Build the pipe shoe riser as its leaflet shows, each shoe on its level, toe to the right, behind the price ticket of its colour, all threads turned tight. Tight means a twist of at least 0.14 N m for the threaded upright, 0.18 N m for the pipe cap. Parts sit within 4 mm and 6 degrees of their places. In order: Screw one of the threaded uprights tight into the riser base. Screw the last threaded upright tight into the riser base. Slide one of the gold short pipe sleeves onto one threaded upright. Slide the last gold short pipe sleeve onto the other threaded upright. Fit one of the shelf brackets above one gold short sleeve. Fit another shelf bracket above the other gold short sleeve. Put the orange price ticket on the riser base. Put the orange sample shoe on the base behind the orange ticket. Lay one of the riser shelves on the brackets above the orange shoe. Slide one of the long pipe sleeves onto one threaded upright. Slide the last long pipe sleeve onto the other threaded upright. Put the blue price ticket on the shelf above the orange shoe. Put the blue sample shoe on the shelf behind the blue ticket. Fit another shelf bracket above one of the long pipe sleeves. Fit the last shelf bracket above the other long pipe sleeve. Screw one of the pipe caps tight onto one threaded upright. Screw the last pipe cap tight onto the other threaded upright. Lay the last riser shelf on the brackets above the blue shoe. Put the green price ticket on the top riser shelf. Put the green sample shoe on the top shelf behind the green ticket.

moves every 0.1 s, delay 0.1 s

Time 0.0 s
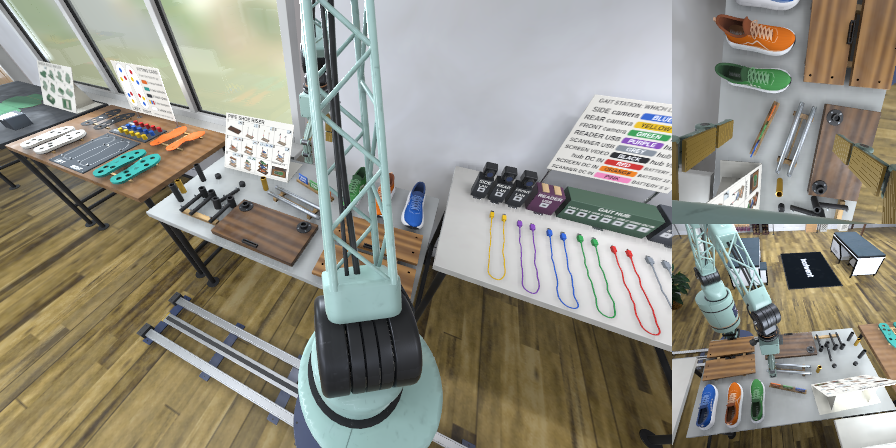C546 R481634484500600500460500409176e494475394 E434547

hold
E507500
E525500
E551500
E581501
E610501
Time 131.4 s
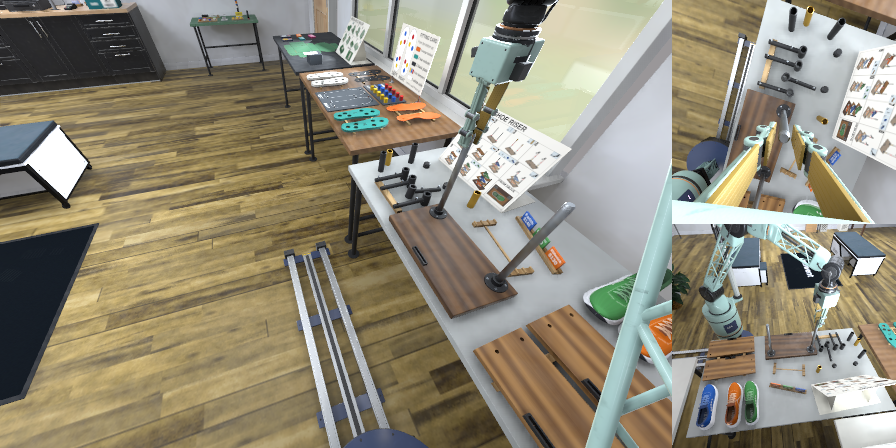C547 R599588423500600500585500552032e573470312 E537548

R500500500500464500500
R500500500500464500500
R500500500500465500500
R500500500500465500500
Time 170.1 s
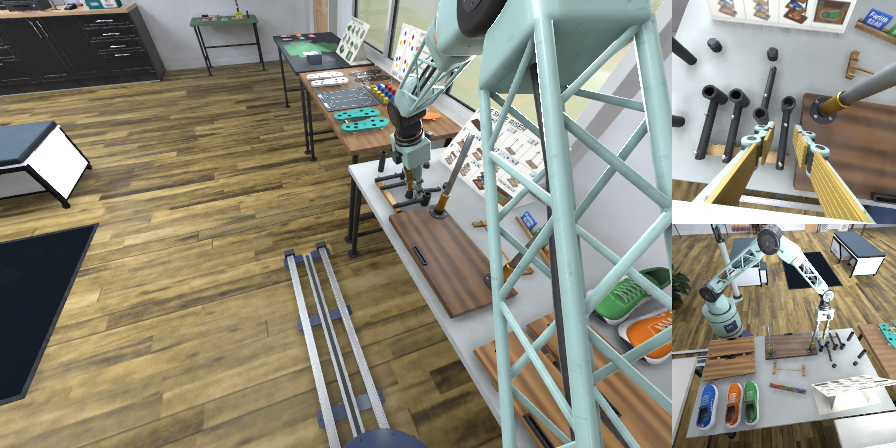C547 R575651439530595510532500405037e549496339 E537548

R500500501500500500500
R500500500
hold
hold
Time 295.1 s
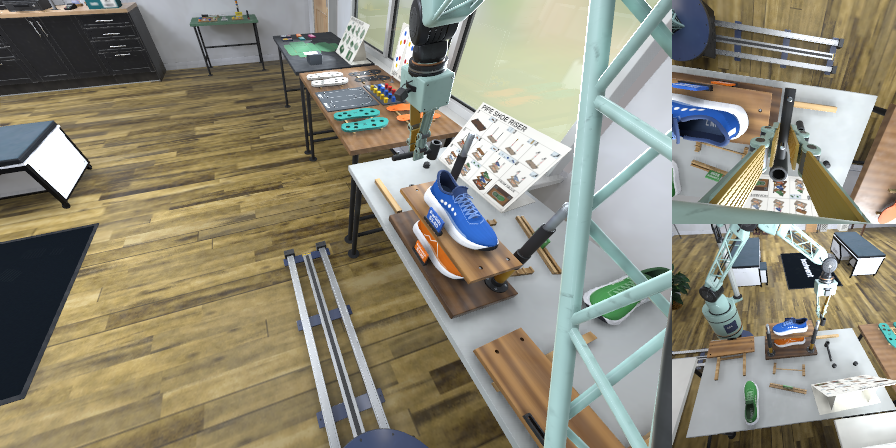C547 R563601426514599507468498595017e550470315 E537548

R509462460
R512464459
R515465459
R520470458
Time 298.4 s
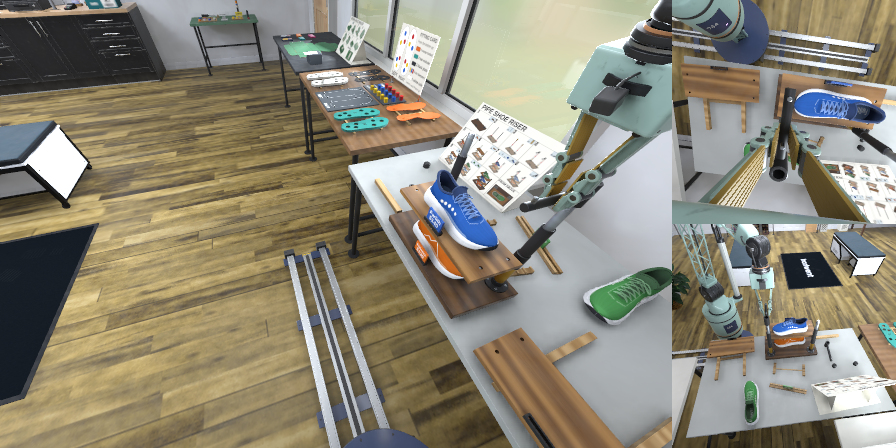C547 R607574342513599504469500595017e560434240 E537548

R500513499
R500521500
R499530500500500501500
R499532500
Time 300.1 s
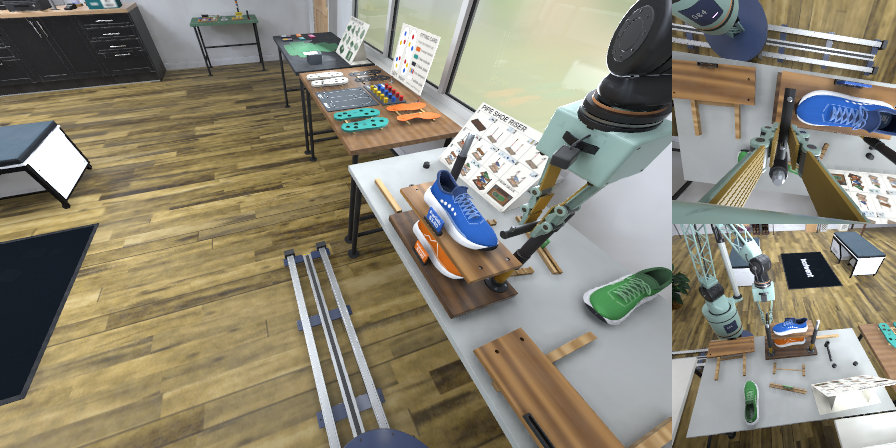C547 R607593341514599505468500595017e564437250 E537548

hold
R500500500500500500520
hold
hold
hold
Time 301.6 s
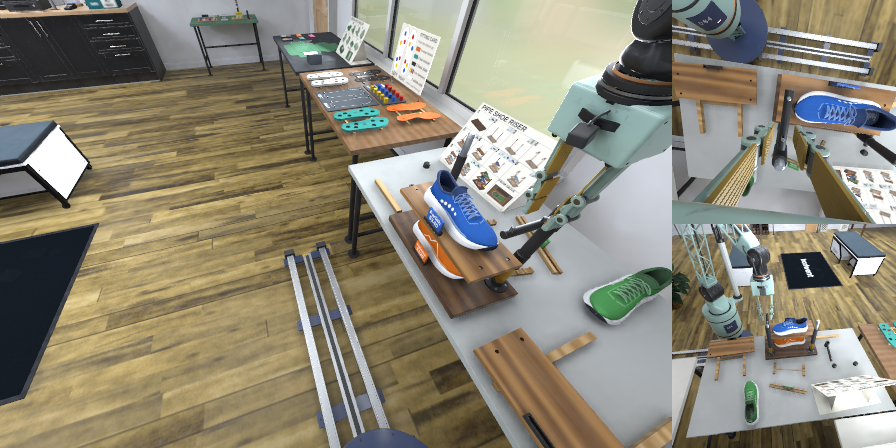C547 R606582341514599505468499595038e561435243 E537548

R499486500
R499491500
R499496500
hold
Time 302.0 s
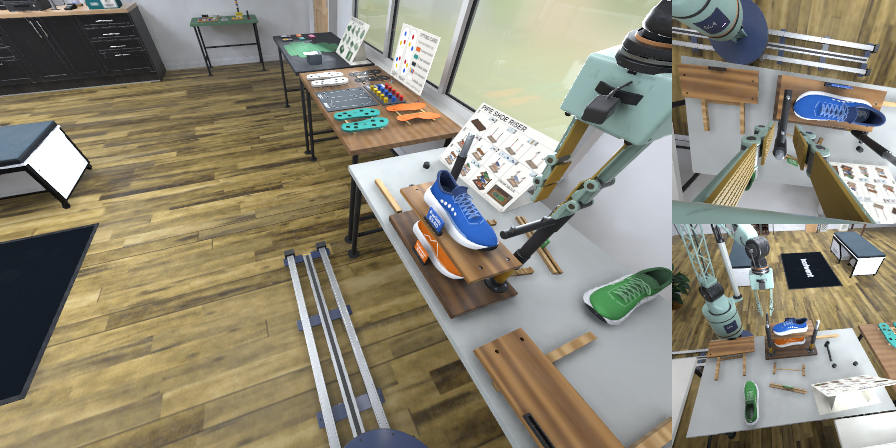C547 R605575341513599505468499595038e560434239 E537548

hold
hold
hold
B501502500
B505507500
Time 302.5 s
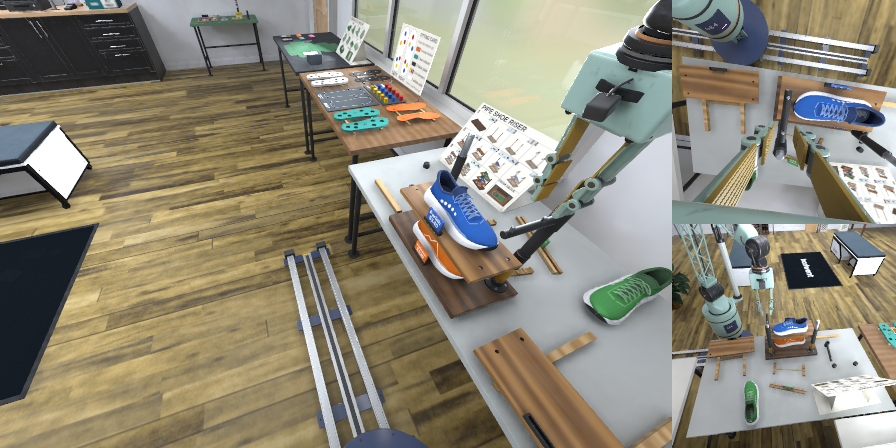C547 R605575341513599505468500595038e560434239 E537548

B511516500
B517525500
B523533501
B528539501
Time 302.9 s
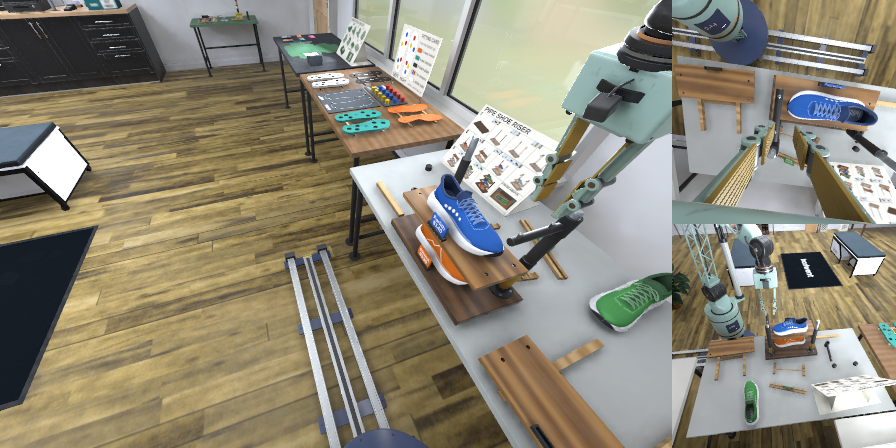C546 R605574341513599505468499595038e560434239 E537548

B532545501
B535551500
B538555500
B540556501
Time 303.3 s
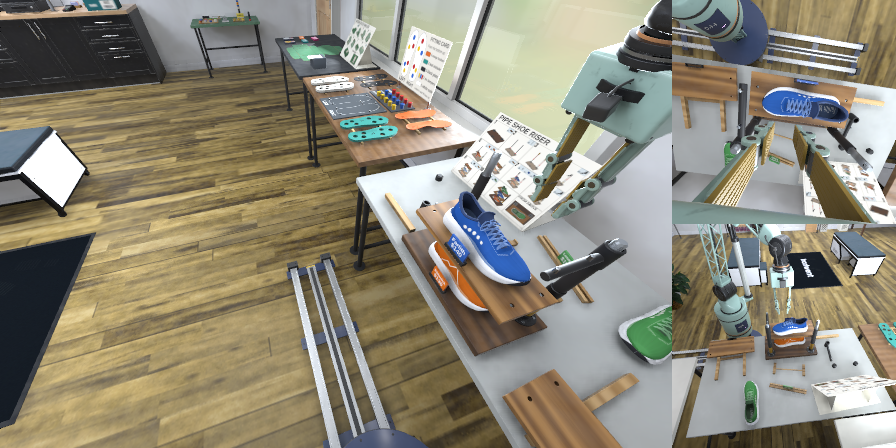C547 R605575341513599505468499595038e560434239 E537548

B541558501
B540558501
B539556500
B538553500
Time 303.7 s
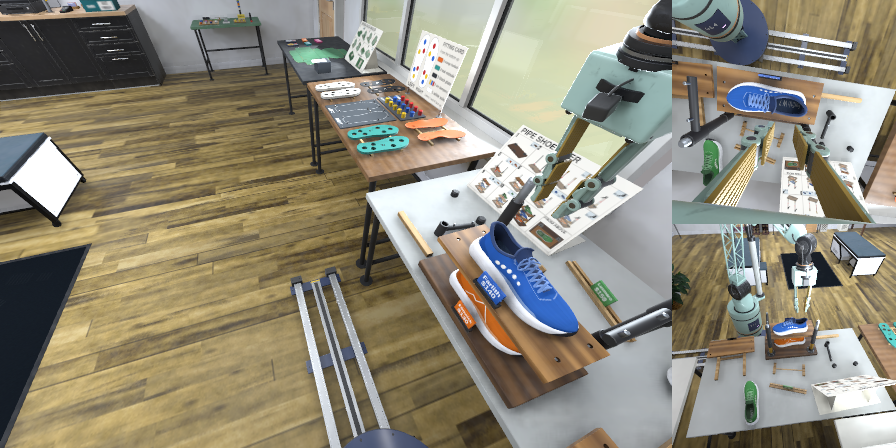C547 R605575341513599505468500595038e560434239 E537548

B535550501
B531545501
B527537501
B522530500
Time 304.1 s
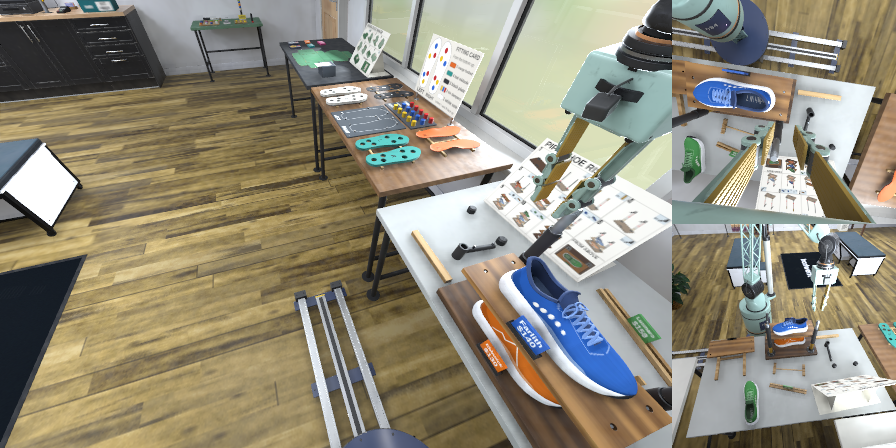C547 R605575341513599504468500595038e560434239 E537548

B516524500
B511516500
hold
hold
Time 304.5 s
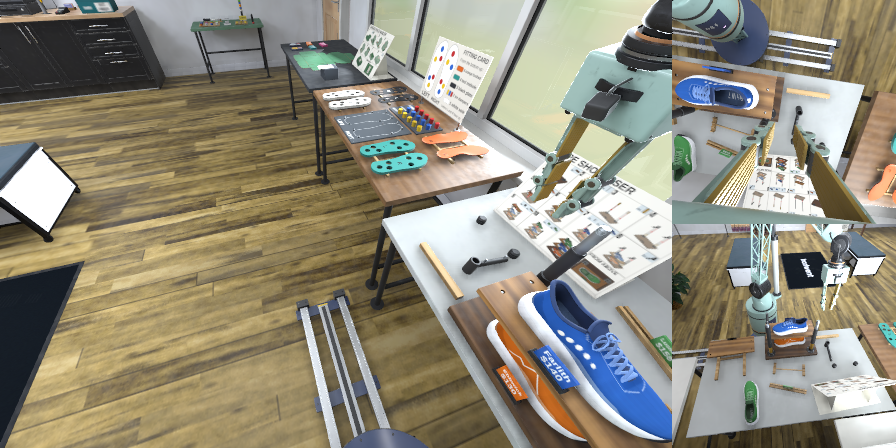C547 R605575341514599504468500595038e560434239 E537548

hold
hold
hold
hold
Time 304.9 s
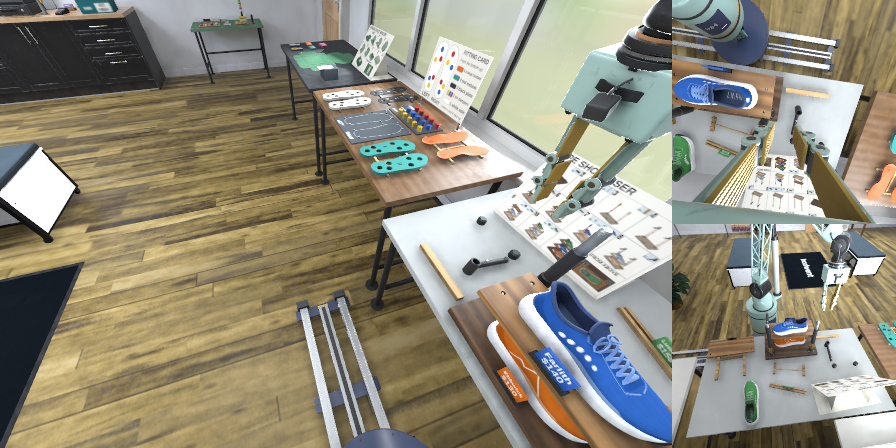C547 R605575341513599505468500595038e560434239 E537548

R503510503499500502500
R506521507498500504500
R511534513498501507500
R513541514497501509500
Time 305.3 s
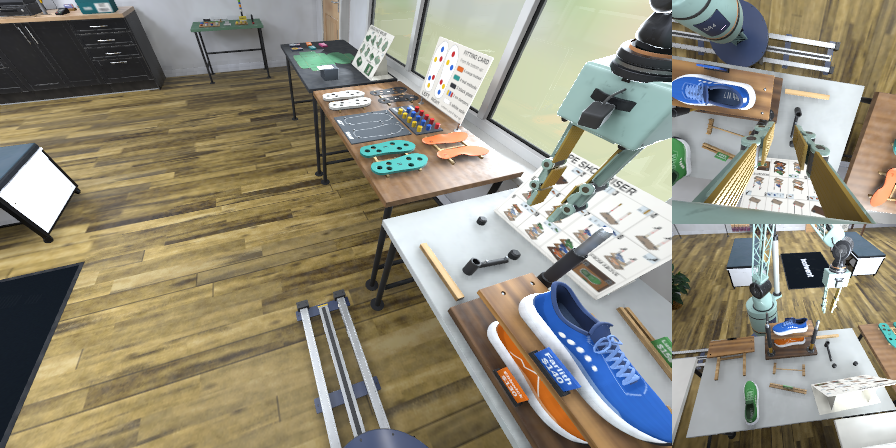C547 R607580343509600503468500595038e562435243 E537548

R515546516497501510500
R515548516497501510500
R515547516498501510500
R515548516498501510500
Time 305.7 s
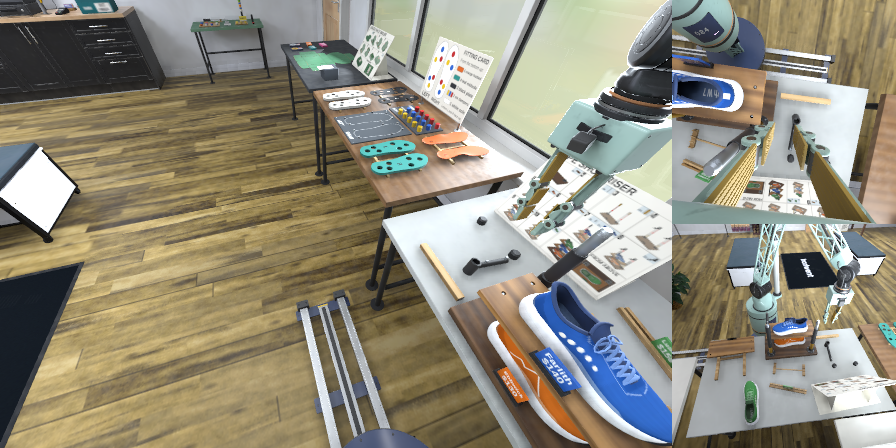C547 R613599349495600497470501595038e575443264 E537548

R515548516499501510500
R514548516499501510500
R515547517499501510500
R515547517498501509500
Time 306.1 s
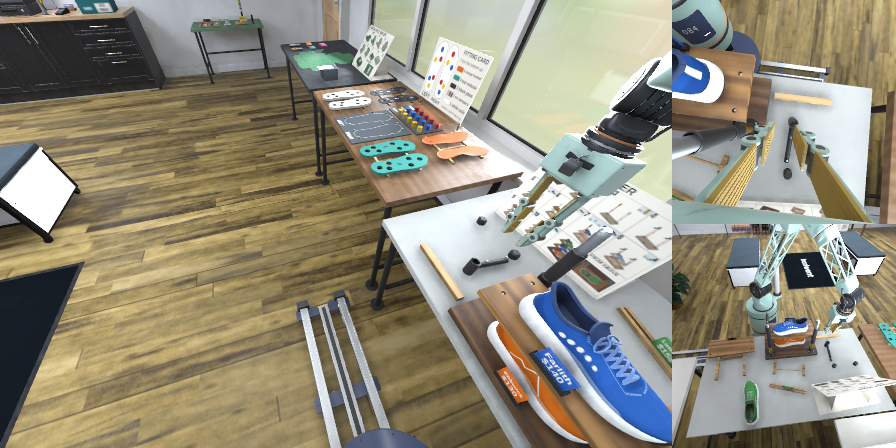C547 R619620356479598493471501596038e591456284 E537548

R515547516498501509500
R514547516499501509500
R514545515499501509500
R512540513499501508500
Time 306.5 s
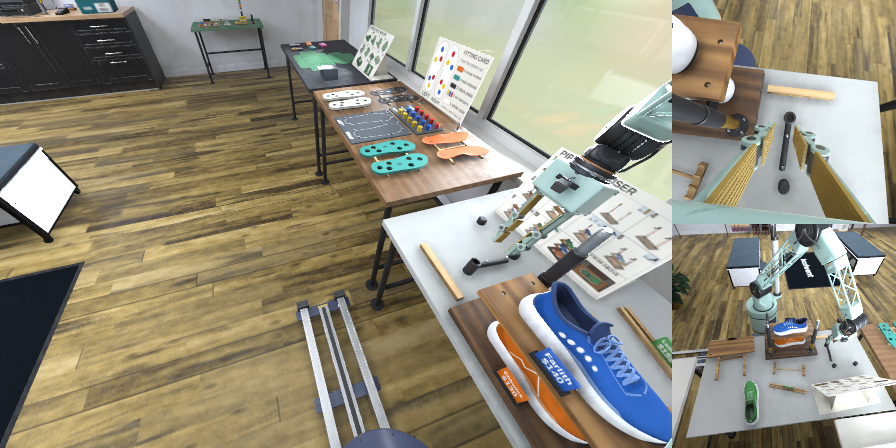C547 R625639363465593488472501596038e608473302 E537548

R510531511500501506500
R507523508501501504500
R504514505501501503500
R503509503
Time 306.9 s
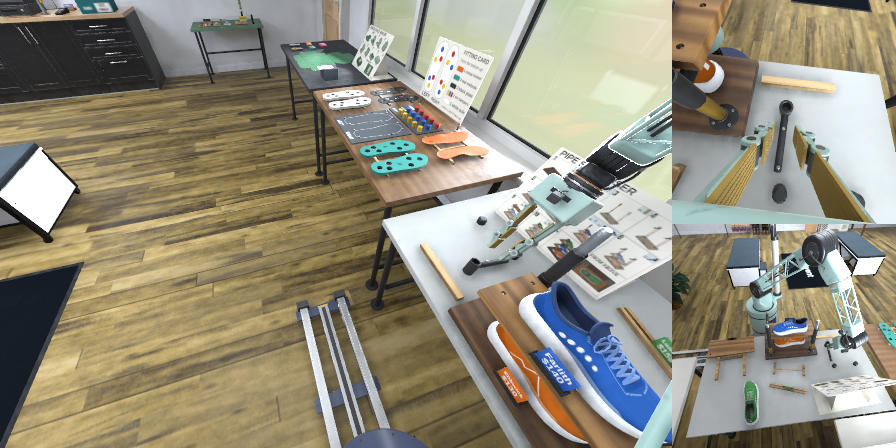C547 R629652367457589487472501596038e619489312 E537548

R501504501
hold
hold
R500499500500500500500
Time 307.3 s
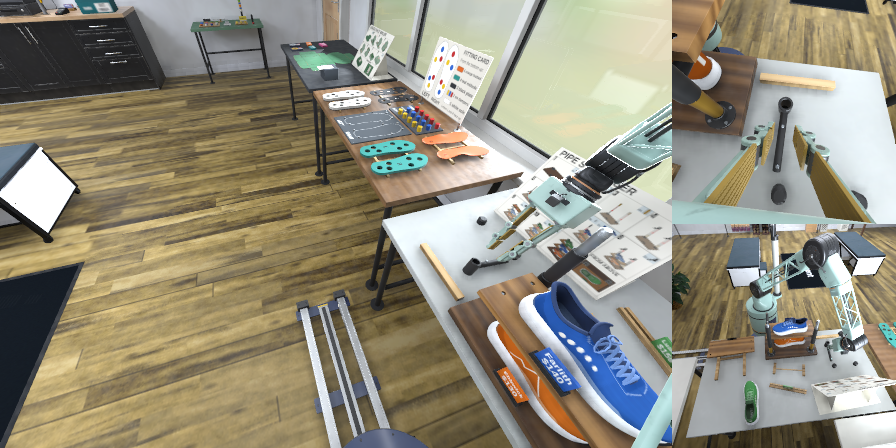C547 R629653368456589488473500596038e621491313 E537548

hold
hold
hold
R498509499500500499500
R496518497500500498500
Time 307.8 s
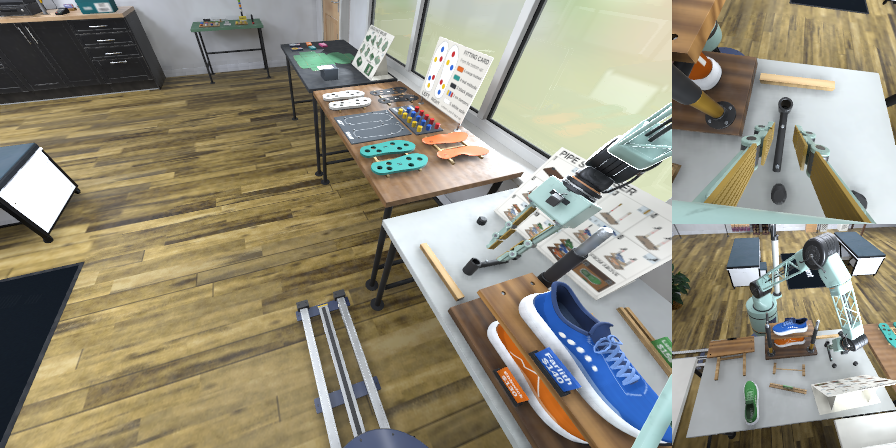C547 R629653368456589487473500596038e621491313 E537548

R494525497501500498500
R495525497
R495522497
R496518499500500499500
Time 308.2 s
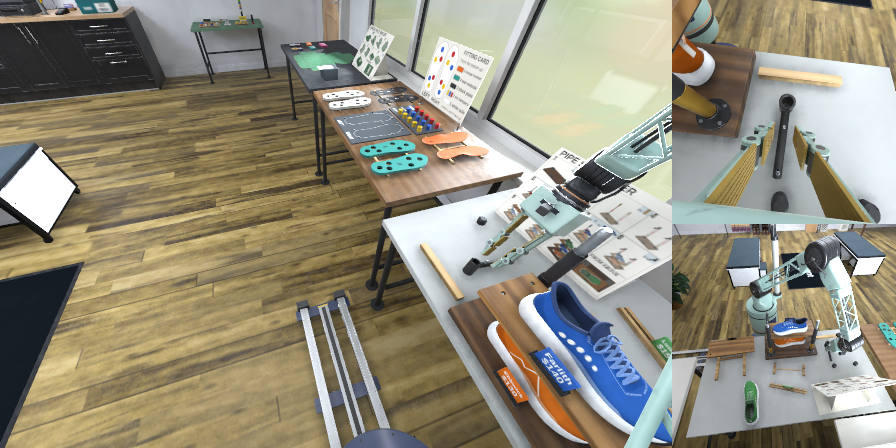C547 R627662367457590488473500596038e622494316 E537548

R497512499
R499509500
R499504499
hold
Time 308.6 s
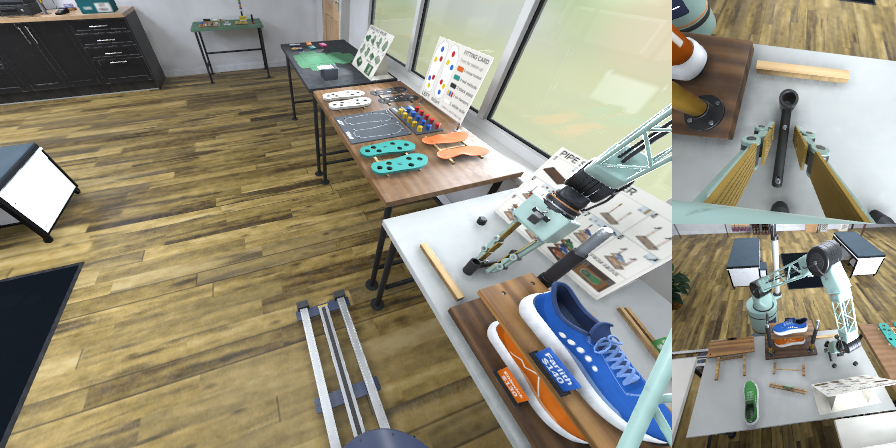C547 R626668366458590488473500596038e622497318 E537548

R500500500
R500500500500500500462
hold
R500500500
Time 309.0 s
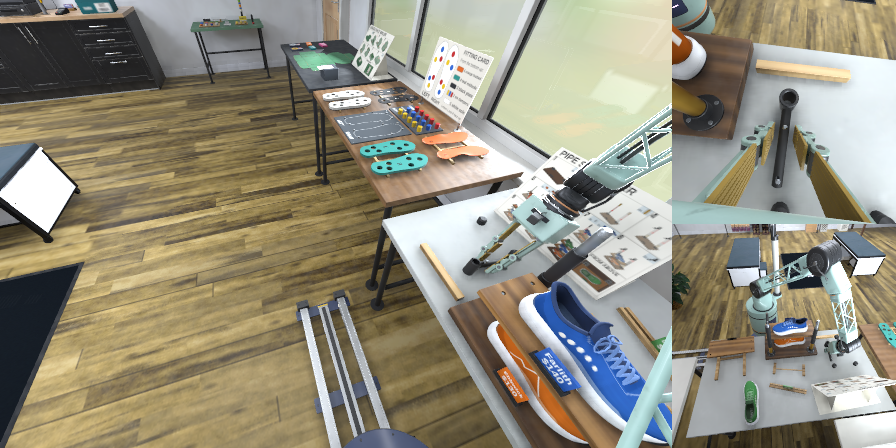C547 R626668366458590488473500596036e622497318 E537548

hold
hold
hold
hold
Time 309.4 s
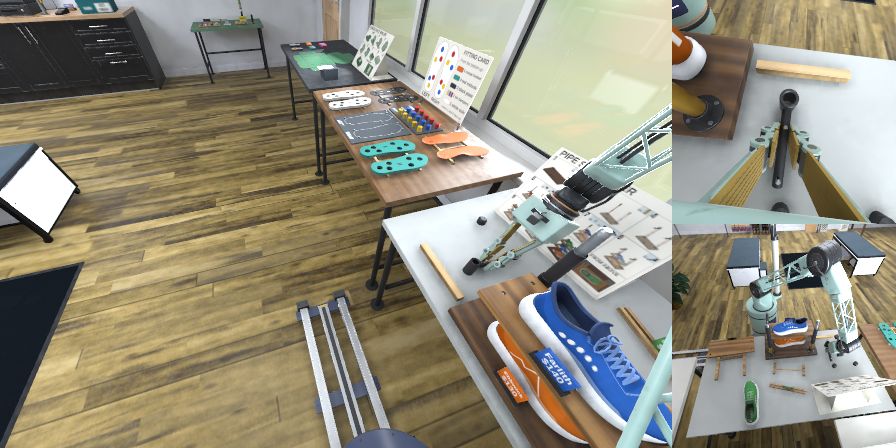C547 R626668366458590488473500596018e622497318 E537548

hold
R500489500
R500476500
R498463499500496500500
R496458500500491500500
R491457499499483500500
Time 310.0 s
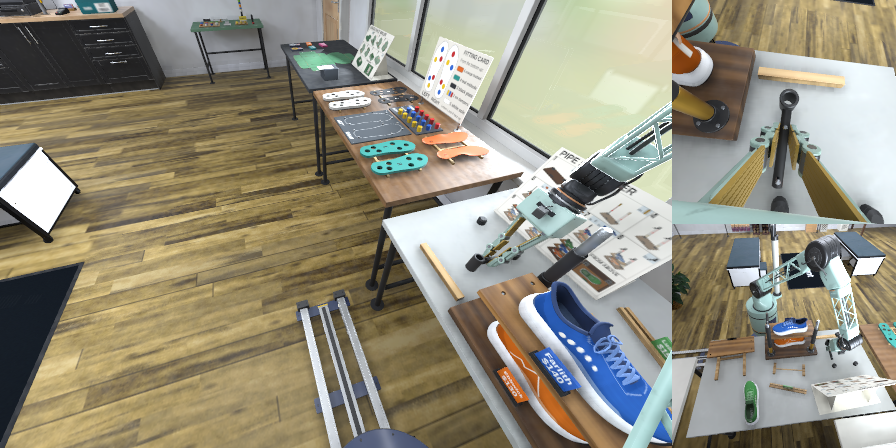C547 R626660366459590488471500596018e619492315 E537548

R488457498499475499500
R486458498500471499500
R485457499499470499500
R485458499499471500500
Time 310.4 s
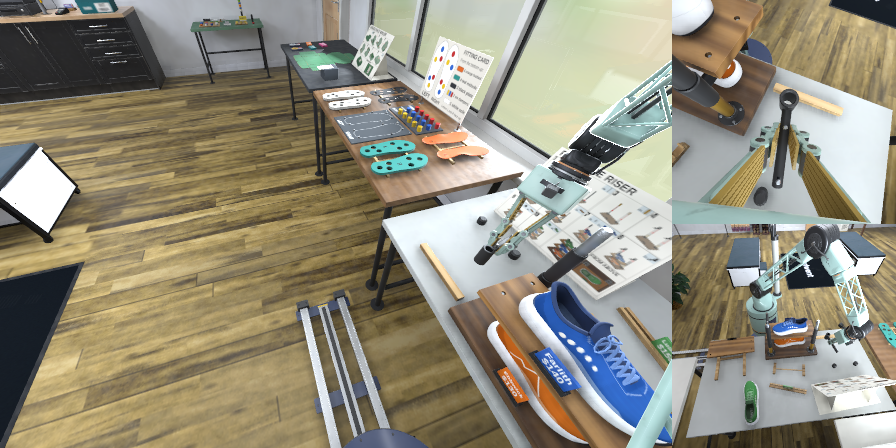C547 R621642365466591477442499582018e608482312 E537548

R485458498499471500500
R485458498500470500500
R484458498500471500500
R485458498500471500500
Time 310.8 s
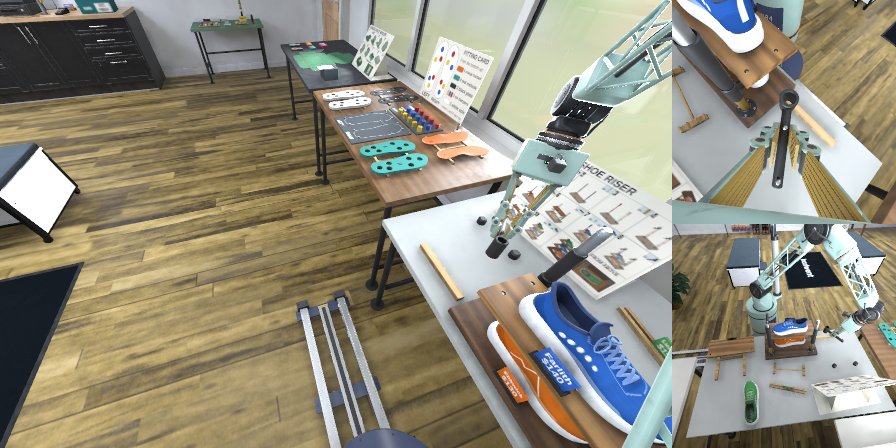C547 R615625364480592466414500550018e594473309 E537548

R485458498500471500500
R485458498500471500500
R485458498499471500500
R485458498500471500500
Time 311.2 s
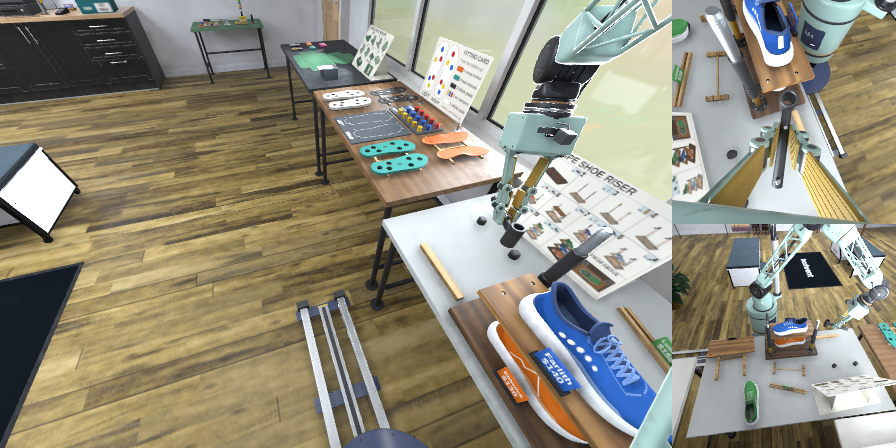C547 R609608363496593463401500510018e581464302 E537548

R485458499500471500500
R486459497500471500500
R488461497500471500500
R490465494500472501500
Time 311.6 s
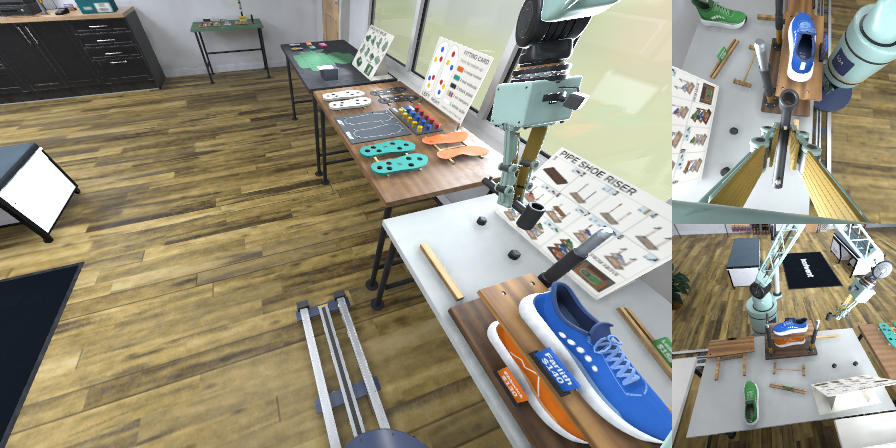C547 R603590362513593466406501467018e569454291 E537548

R492467492500472501500
R496470490500472501500
R498473488500472501500
R501477486500472501500
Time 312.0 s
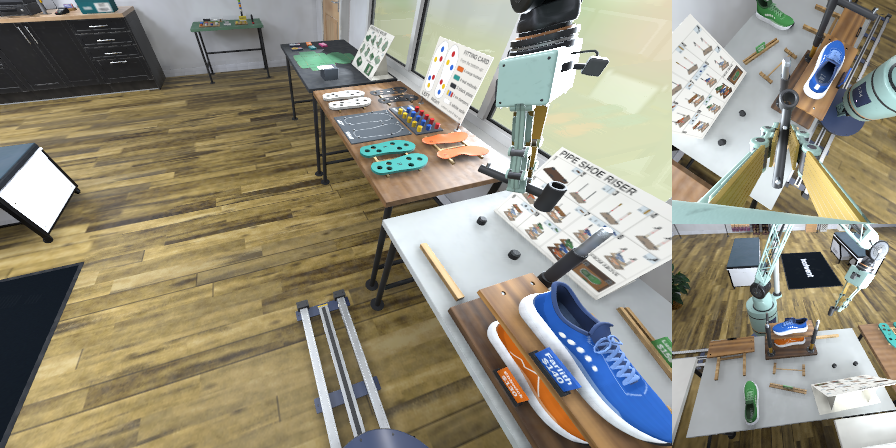C547 R600577359525593475428500431018e561446276 E537548

R503481484500472501500
R505484481500472501500
R508487479500472502500
R511491476500472502500
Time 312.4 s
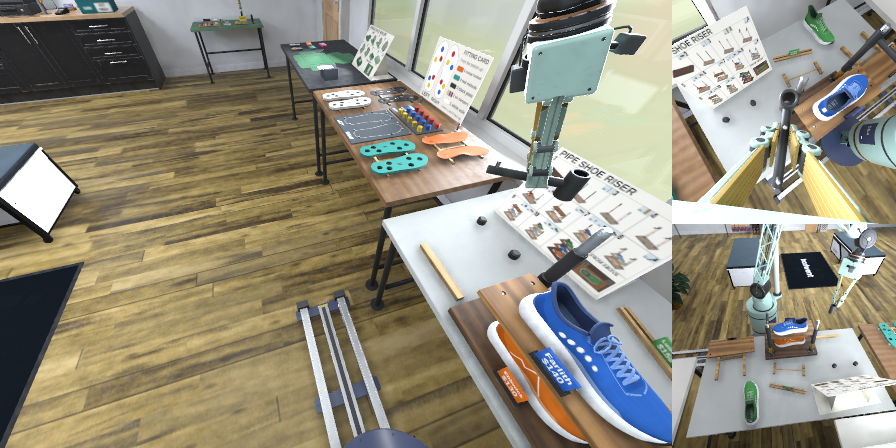C547 R601569353532594487463500407018e557439258 E537548

R515494474500472501500
R516497473500473501500
R517500473500475501500
R515502477499480500500
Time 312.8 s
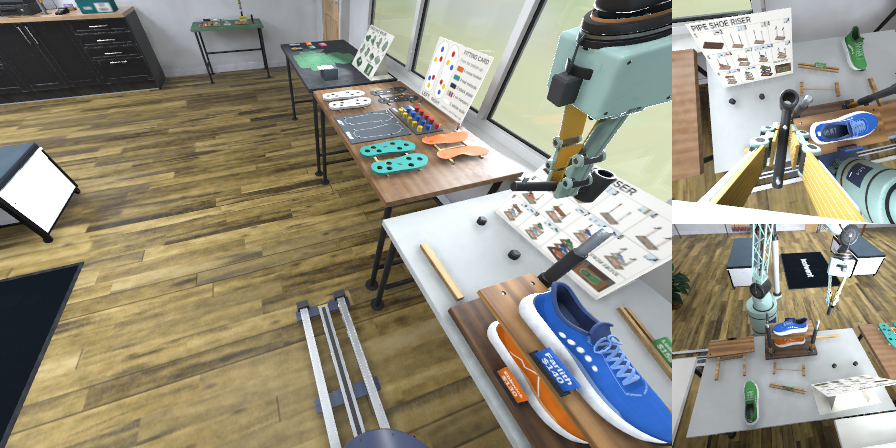C547 R606567342532595501504500400018e556434238 E537548

R512502482499485500500
R508501488499490499500
R505500493499494499500
R502500497
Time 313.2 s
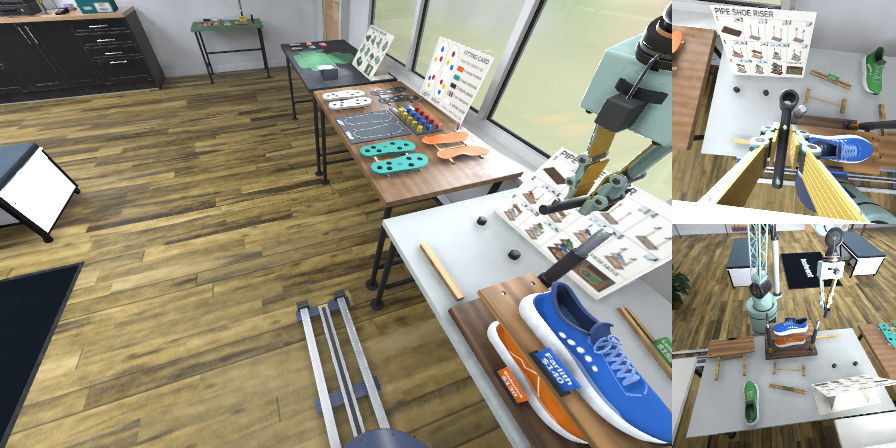C547 R612568334529595509528501404018e555432227 E537548

R501500499
hold
R500499500500499500500
R500499500
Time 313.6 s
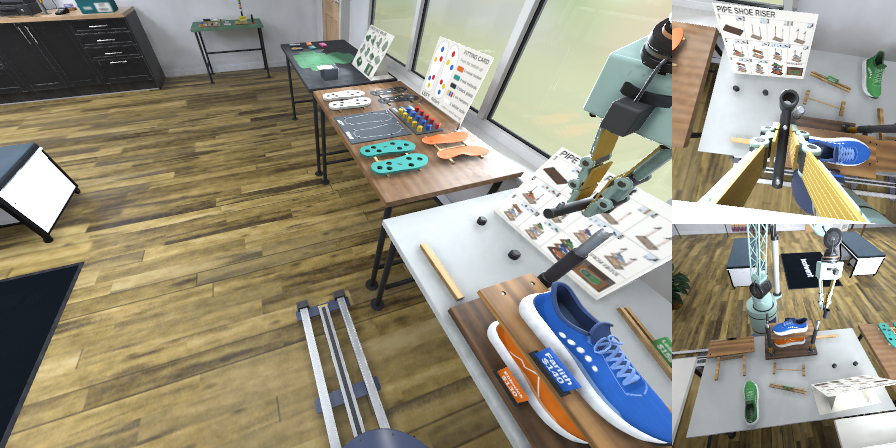C547 R613569333530595509530499405018e555432227 E537548

hold
hold
hold
hold
R503501492
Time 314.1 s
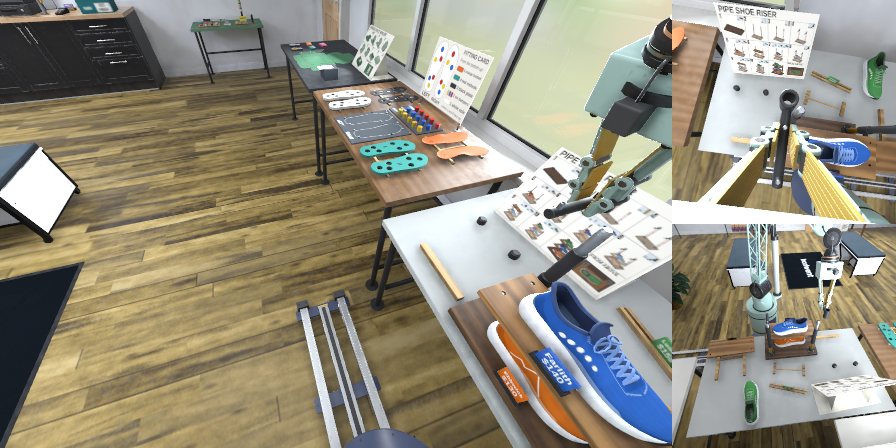C547 R612569333529595509531500405018e555432227 E537548

R505504483
R507505479501500500500
R506506481
R504507487
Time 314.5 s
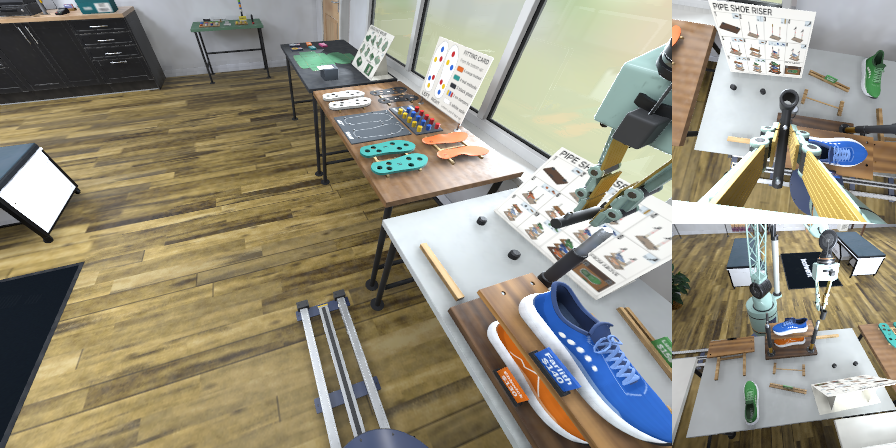C547 R614570328529595510531500405018e554432223 E537548

R501510494
R500510499
R500510500
R500511499
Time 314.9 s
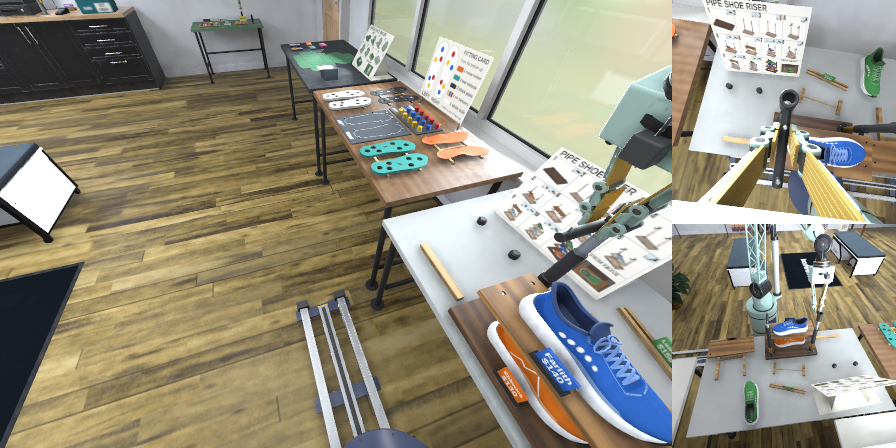C547 R616575325530595510531500405018e554432223 E537548

R500515500
R500523500
R500530500
R500529500
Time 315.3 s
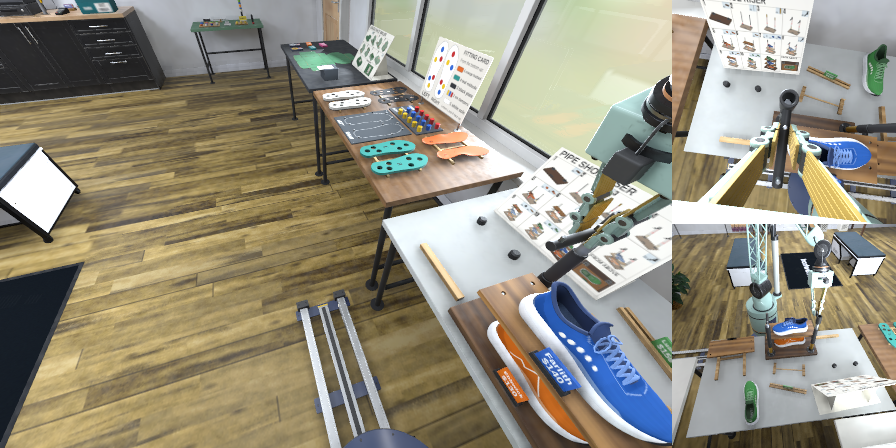C547 R616582325530595509531500405018e556432227 E537548

R500522500500500501500
R500514500
R500509500
R500503500
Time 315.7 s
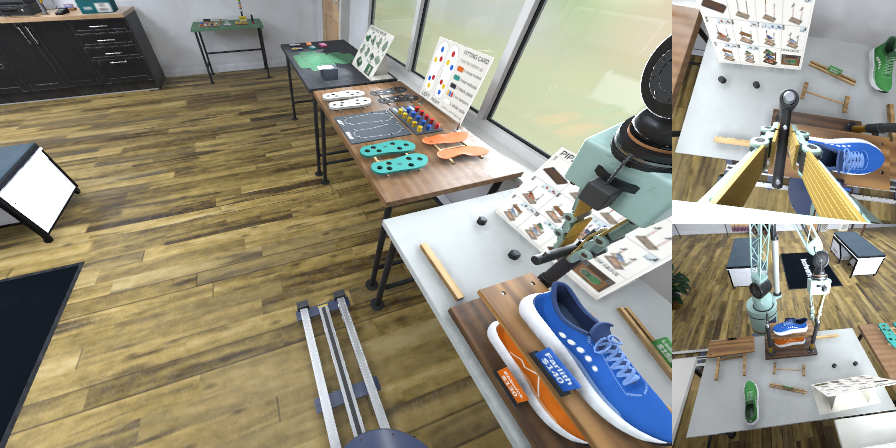C547 R616592324529595509531500405018e559433234 E537548

hold
hold
R500501500500500500520
hold
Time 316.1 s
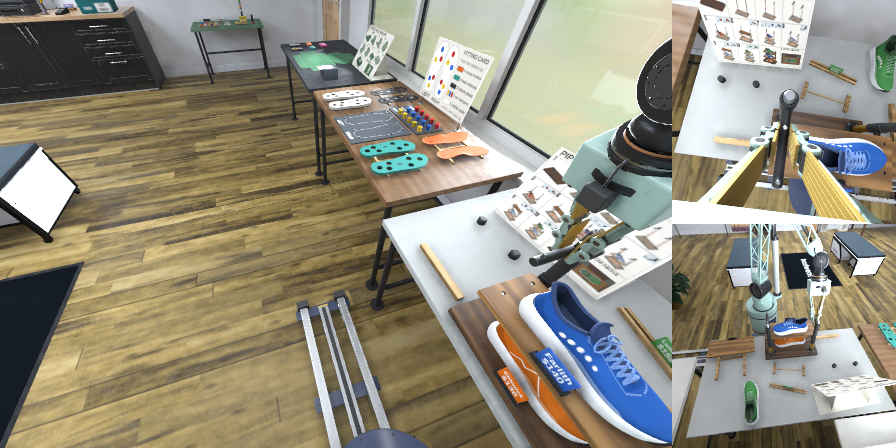C547 R616593325529595509531500405018e559433235 E537548

hold
hold
hold
hold
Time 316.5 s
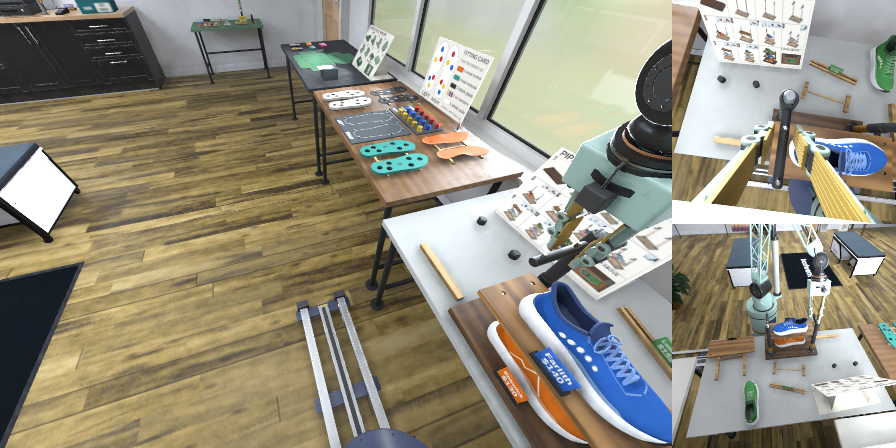C547 R616593325529595509531500405038e559433235 E537548

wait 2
R498489499
R495477498
R491467497
R491466501500500501500
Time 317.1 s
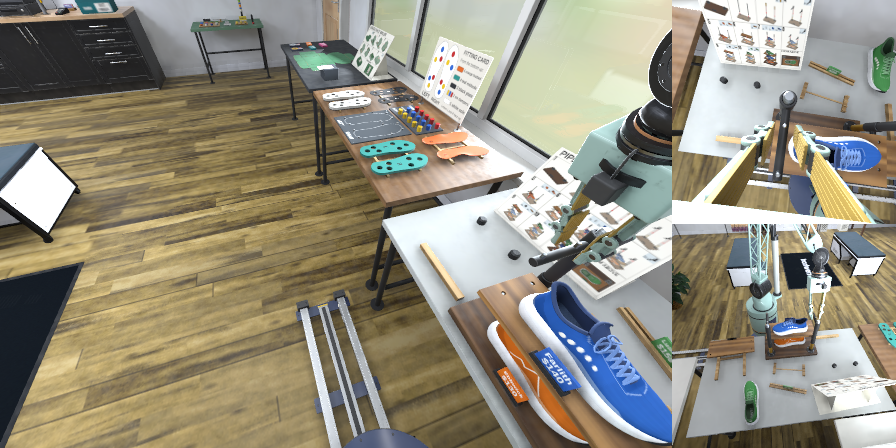C547 R614587324529595510531500405038e558433231 E537548

R492474515499501504500
R493487531497501507500
R496504545496501509500
R498514550497501509520
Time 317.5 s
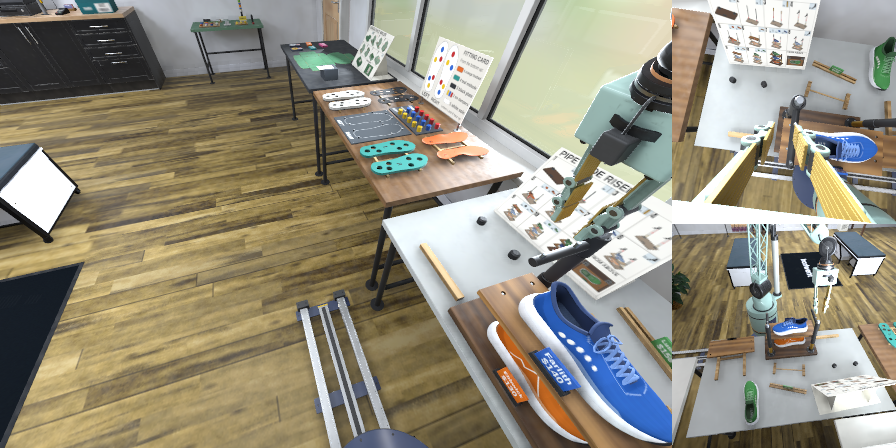C547 R611578332523597508530500405038e556432229 E537548

R504522550
R508527547500499502500
R516534538
R523541529
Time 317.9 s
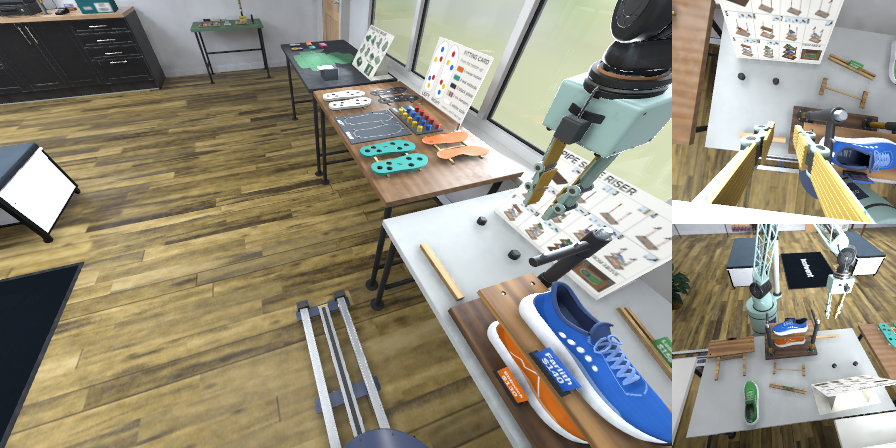C547 R612587352517599504530498405038e565438253 E537548

R527544522502499501500
R528544519502499502500
R529544517501500502500
R529544516501500502500
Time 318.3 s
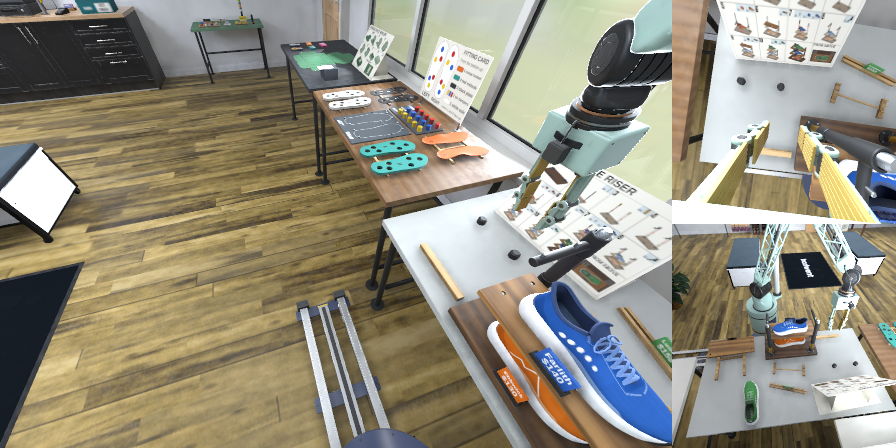C547 R623605361514599503530499405058e575446272 E537548

R529545516501500502500
R529545515501500503500
R529545516501500503500
R530545515501500502500
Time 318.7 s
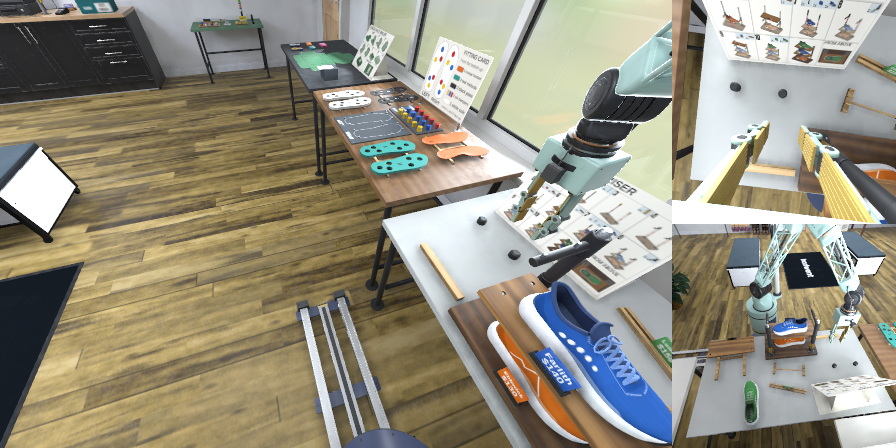C547 R635623368508600502530499405058e588456288 E537548

R530545515501500502500
R529545514500500502500
R528543513500500502500
R525539512501500502500
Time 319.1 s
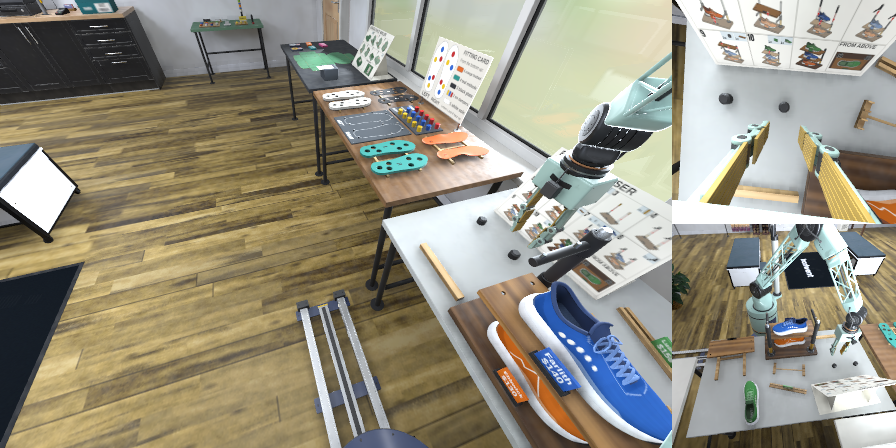C547 R647642374503600500530499405058e601470301 E537548

R520531510501500501500
R515524508501500500500
R510515504
R507509502502500500500
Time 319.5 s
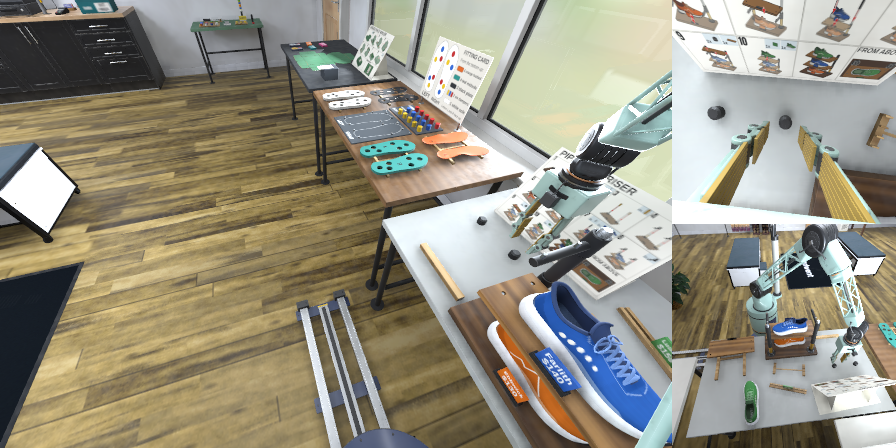C547 R654654378500600499530499405058e611482310 E537548

R503504501
hold
hold
R500500500
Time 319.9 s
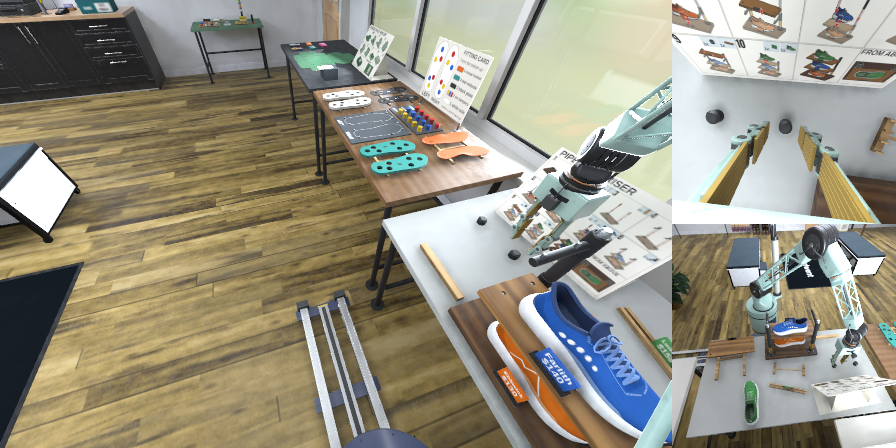C547 R656655378500600500530500405058e613484310 E537548

hold
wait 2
R500508499
R499517498
R499524498499500500500
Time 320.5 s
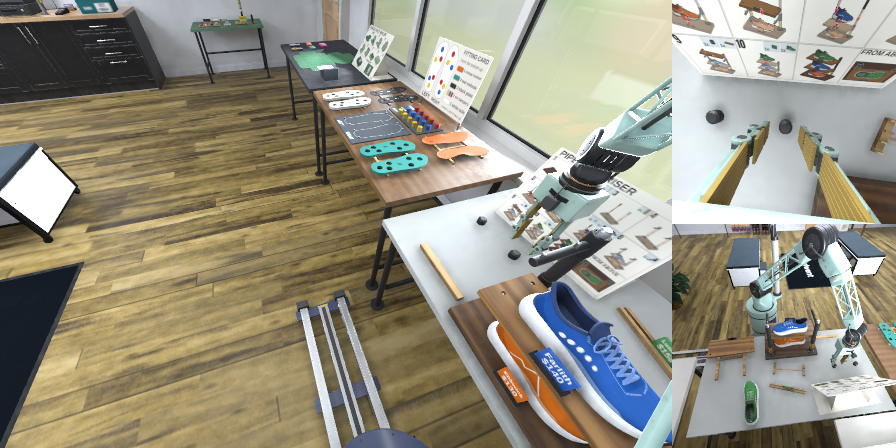C547 R656656378500600501530501405058e613484311 E537548

R499523498
R500520499
R500516499
R500512500
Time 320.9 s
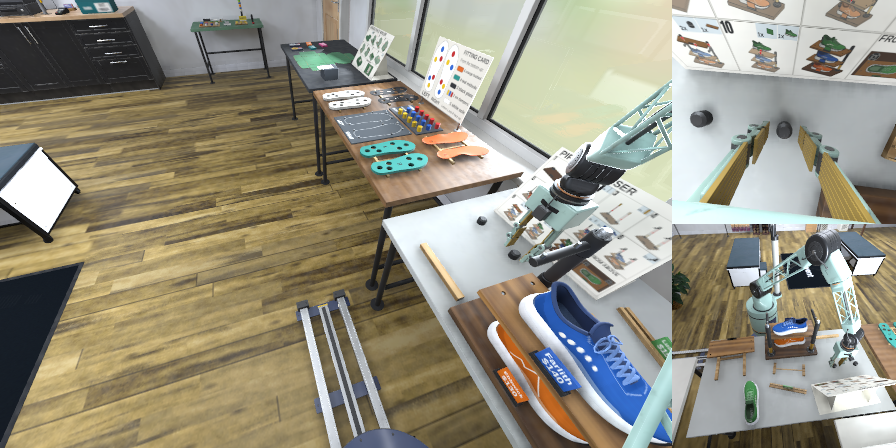C547 R655666377500600500530500405058e616489315 E537548

R500508500
hold
R500501500
hold
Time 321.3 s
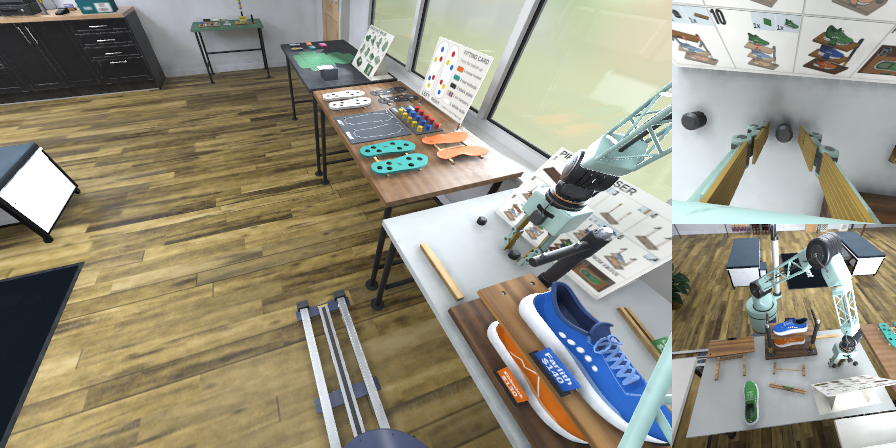C547 R655670377500600500530500405058e617492316 E537548

R500500500500500500460
R500500500500500500460
R500500500500500500460
R500500500500500500460
